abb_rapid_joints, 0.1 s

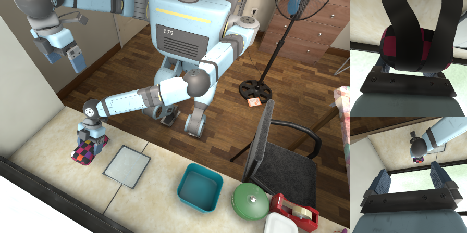R joints 112 28 -89 78 -73 104 -127, 653 -171 416, 0 0 -100, 0 100 0, 94. L joints 88 -9 -106 52 -115 62 -107, 770 -126 85, 56 0 -83, 0 100 0, 69. Torso joints 169. Camera 951 328 771, -56 -23 -80, -42 91 3
T_ROB_R: MoveAbsJ [111.7,28.2,-89.2,78.4,-73.1,104.4,-127.5], vmax, fine, tool0;
T_ROB_R: g_MoveTo 94.0;
T_ROB_L: MoveAbsJ [87.9,-8.8,-106.3,52.0,-114.9,61.8,-107.5], vmax, fine, tool0;
T_ROB_L: g_MoveTo 69.4;
Set_torso [168.8];

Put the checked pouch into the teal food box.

T_ROB_L: MoveAbsJ [90.8,-1.6,-107.0,62.0,-116.6,62.1,-104.6], vmax, fine, tool0;
T_ROB_L: g_MoveTo 65.0;
